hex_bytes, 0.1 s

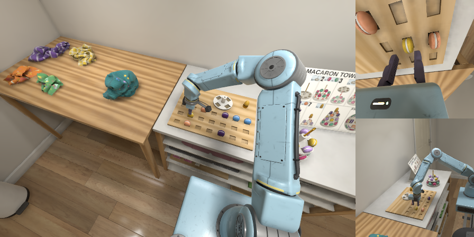R 69 642 495, 0 100 0, -33 0 -94, 36. Base. Camera 712, 0 82 57, 100 0 0

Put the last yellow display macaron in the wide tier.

7FC7F484E80080080080E800800800
